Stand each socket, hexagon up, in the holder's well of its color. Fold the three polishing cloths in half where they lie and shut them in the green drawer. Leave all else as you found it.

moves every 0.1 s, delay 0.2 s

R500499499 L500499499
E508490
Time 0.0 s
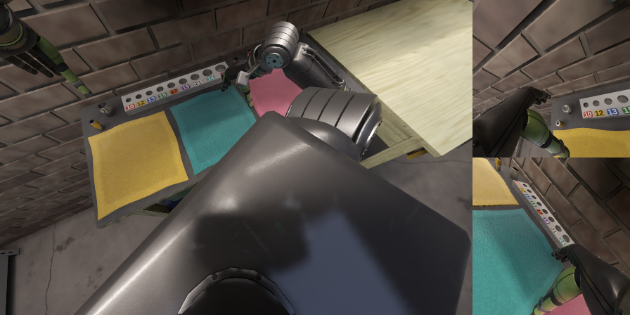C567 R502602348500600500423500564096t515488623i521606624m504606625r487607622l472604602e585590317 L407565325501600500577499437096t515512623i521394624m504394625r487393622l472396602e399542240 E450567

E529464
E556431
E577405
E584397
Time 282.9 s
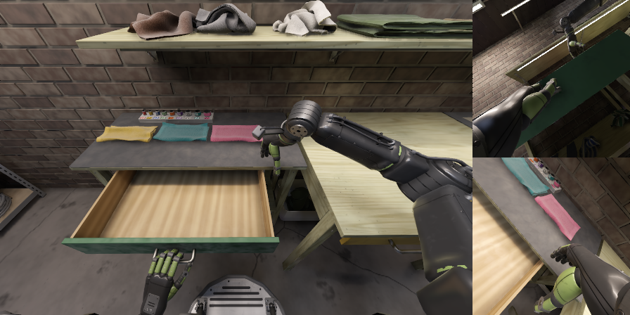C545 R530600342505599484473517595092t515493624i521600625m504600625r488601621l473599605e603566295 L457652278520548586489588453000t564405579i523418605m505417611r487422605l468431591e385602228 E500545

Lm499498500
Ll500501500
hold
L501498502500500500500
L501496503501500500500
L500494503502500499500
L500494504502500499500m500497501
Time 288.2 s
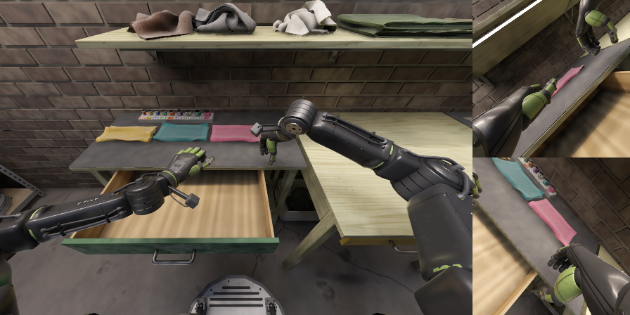C545 R529601351503600490472510596044t515518624i521576625m504577625r488576621l472579609e601567296 L468608341515587547474550417000t564405579i523420605m505415611r487422605l468432591e382579268 E500545

R497499518505500502500t500504500i500498500m500499500 L506494527492499502500
R497500519505500501500t500499500i500501500 L505496527493500502500e515488522
R497500519505500501500t499495501 L504496527493500502500
R497500518505501501500 L504496525494499502500
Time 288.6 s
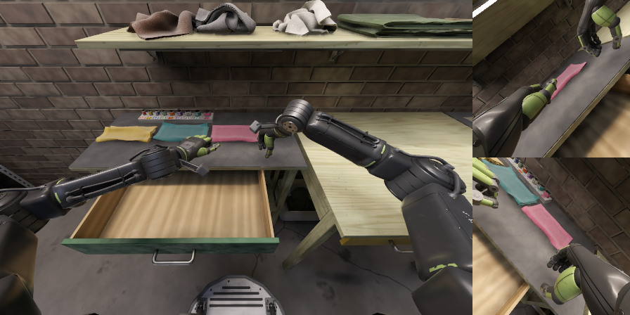C545 R527601359500600498472502596033t516524624i521571625m504573625r488575621l472577609e599568297 L472604353511593535473537411000t564405579i523420605m505415611r487422605l468432591e390575280 E500545

R498499517505501502500 L505496524494499502500
R498500516505500501500 L505496523494500502500
R498500515505500501500 L504496523494500501500
R498500514504500501500 L503496522495499501500
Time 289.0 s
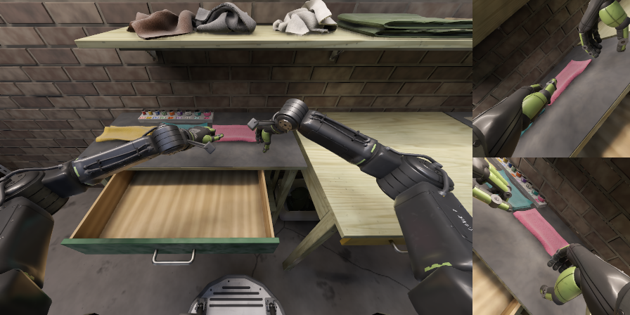C545 R526601368499600504473495596040t515519625i521574625m504575625r488575621l472577609e596569299 L473603364508596525472526408000t564405579i523420605m505415611r487422605l468432591e396571289 E500545

R498499513504500501500 L504496521495499502500
R498499512504500501500e495499503 L504496520495500502500
R499500510503500501500e497498502 L504496519496500502500
R499499506 L502497511498500501500
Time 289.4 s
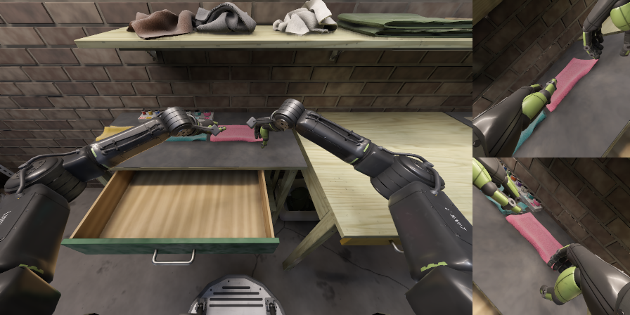C545 R525602375497599510473489596040t515519625i521574625m504575625r488575621l472577609e593570300 L475602373505599516472517405000t564405579i523420605m505415611r487422605l468432591e404568295 E500545

hold
L499499499
hold
hold
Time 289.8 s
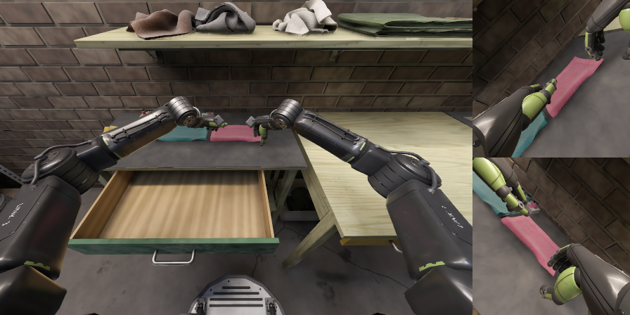C545 R524602378496599513473487595040t515519625i521574625m504575625r488575621l472577609e592570300 L476601379504599512472512405000t564405579i523420605m505415611r487422605l468432591e409566298 E500545

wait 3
L499499498
hold
L500499499
hold
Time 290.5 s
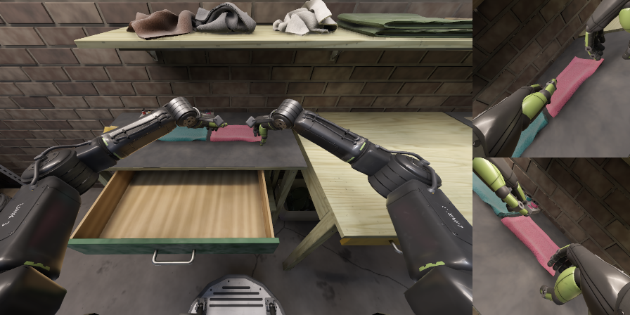C545 R524602378496599513473487595040t515519625i521574625m504575625r488575621l472577609e592570300 L476602378504599512472513405000t564405579i523420605m505415611r487422605l468432591e409566298 E500545

Lt503502502i500499502
Lt512521515i499494511m500498503r500498502l500499501
Lt506553533i498484518m500491508r500493508l501494507
Lt477580542i498478515m499485511r501482514l502482513
Lt443586529i498482507m499485509r501479513l502467509
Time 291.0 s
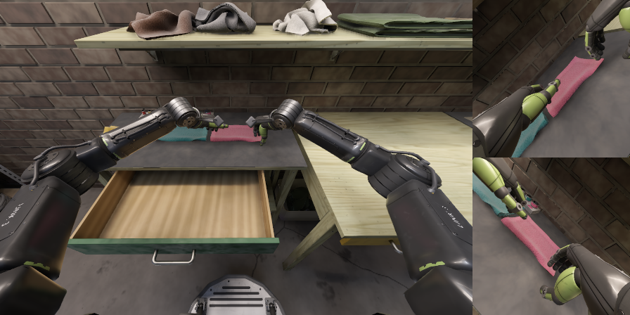C545 R524602378496599513473487595040t515519625i521574625m504575625r488575621l472577609e592570300 L476602379504599512472513405000t572415588i523415613m505414613r487421607l468431592e409566298 E500545

Lt451557513i499492502r501483507l503471503
Lt466529500m500495503
Lt488512497m500496502r500496501l501497499
Lt493506498m500497501r500497500l501500500
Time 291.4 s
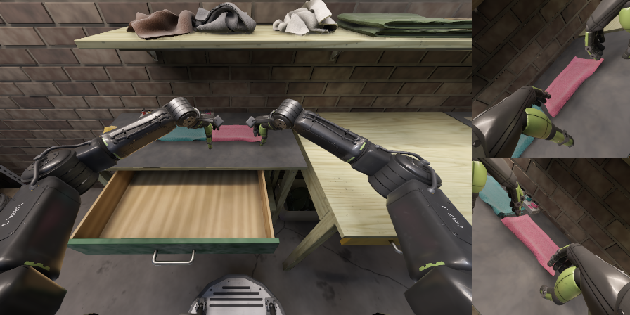C545 R524602378496599513473487595040t515519625i521574625m504575625r488575621l472577609e592570300 L476602379504599512472513405094t525504625i521394624m504397624r487397621l471396602e409566298 E500545

Li500498499
Rt500502500i500498500m500498500r500498500l500498500 Lt498497501i500502501m500502500r500502500l500503501
R500500502t500505499m500499500 L500500502t499488501i500511500m500512500r500512500l500511505
R500501507t500502500i500499500m500499500r500499500 L501501506i500510500r500513500l500511505
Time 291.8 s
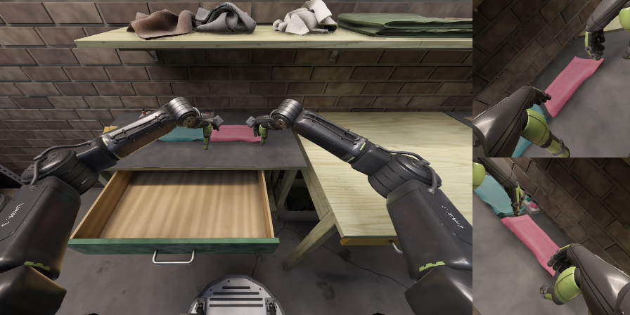C545 R524602378496599513473487595040t515519625i521574625m504575625r488575621l472577609e592570300 L476602379504599512472513405096t515512623i521397625m504394625r487394621l473399604e409566298 E500545

R500502510m500499500 L501502510500499500500t500488500i500510499m500512500r500512500l500512503
R500502512501500501500 L501503511t500489500i500510500m500512500r500512500l500512501
R500503513 L501503512t500488500i500512500m500512500r500512500l500510500
R499503513 L502503513501500500500t500487500i500512500m500512500r500512500l500509499
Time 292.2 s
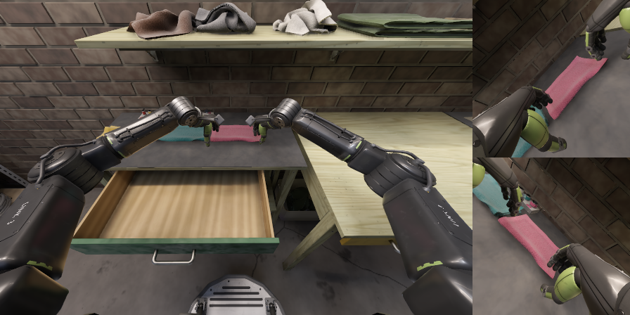C545 R524603382496599513473487595036t515522624i521573625m504573625r488573621l472575609e591570301 L476603382504599512473512405075t515498624i521409625m504408625r488408622l473414610e411566299 E500545

R499503514 L502503514t500489500i500511500m500512500r500512500l500503500
R500503516 L501504515t500490500i500505500m500507500r500505500l500503500
R500505514 L501506513t500497500i500505500m500505500r500505500
R500508509 L501509509501500500500t500497500m500503500
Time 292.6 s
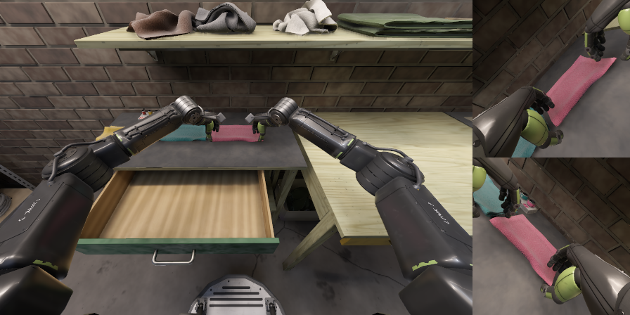C545 R524605388496599513473486595036t515521624i521573625m504572625r488573621l472575609e587570303 L476605388504599512473513405045t515484624i521424625m504423625r488424622l473424609e415567301 E500545

R500511504 L500511504m500502500
R500512502 L500511502t500499500m500502500e503503500
R500511501 L500510501t500496500i500502500
R500510500 L500510500t500499500i501500500
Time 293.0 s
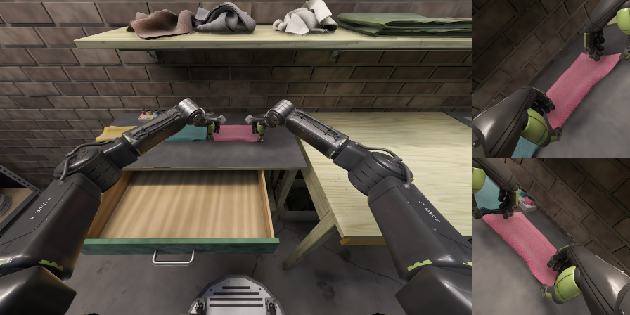C545 R524609392496599513473486595036t515521624i521573625m504572625r488573621l472575609e583571304 L477609392504599513473513405038t515480625i521427625m504427625r488427622l473425609e419569302 E500545

R500507500 L500507499
L500502499i500499500
hold
hold
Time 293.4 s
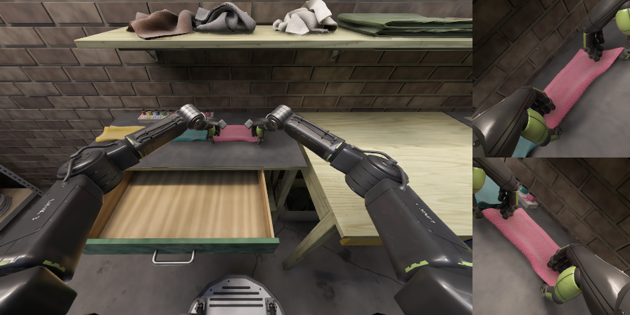C545 R524613393496599513473486595036t515521624i521573625m504572625r488573621l472575609e582574304 L477613393504599513473514405036t515479625i521428625m504428625r488427622l473425609e419570302 E500545

hold
hold
L500498499
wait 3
R500499499 L501499499
R500500499 L501500499
R500502499 L500501499
R500502499 L500502499
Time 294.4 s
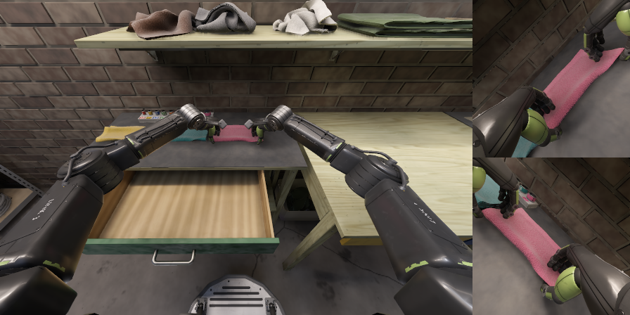C545 R524613393496599513473486595036t515521624i521573625m504572625r488573621l472575609e582574304 L477613393504599513473514405036t515479625i521428625m504428625r488427622l473425609e420570303 E500545

R500502499 L500502499
R500502499 L500502499
R500503499 L500502500
Rt500502500i500498500m500498500r500498500l500498500 L500502500t500498500i500502500m500502500r500502500l500502500
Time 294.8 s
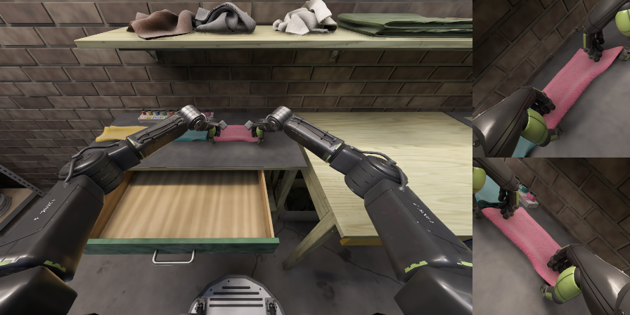C545 R524614393496599514473486595036t515521624i521573625m504572625r488573621l472575609e582574304 L477614393504599513473514405036t515479625i521428625m504428625r488427622l473425609e420571303 E500545

R500503500t500504499i500499500m500499500r500494500l500495500 L500502500t500495500m500501500r500506500l500506500
R499503501t501509498i500496499m500498499l500495500 L500502501t501491498i500504499m500502499r500506500
R499503502t501517496i500493499m500496499l500496500 L500502502t501483496i500508498m500504498r500505500l500505500
R499502503t502524493i499488497m500494498 L501502503t502479494i500510497m500506498r500503500
